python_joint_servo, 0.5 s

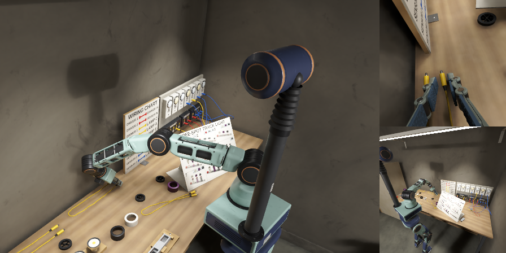R joints -26 82 10 44 -50 73 125, 655 165 24, 17 -60 -78, -96 -29 1, 25. Torso joints 425. Base. Camera -352 870 1036, 55 -68 -48, -74 -67 10
arm.servo_j([-0.461, 1.430, 0.168, 0.767, -0.874, 1.282, 2.185])
arm.gripper.move(0.025)
torso.move(0.425)
base.move(0.000, 0.000, 0.000)

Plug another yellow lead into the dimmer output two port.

arm.servo_j([-0.462, 1.439, 0.167, 0.761, -0.873, 1.277, 2.188])
arm.gripper.move(0.015)
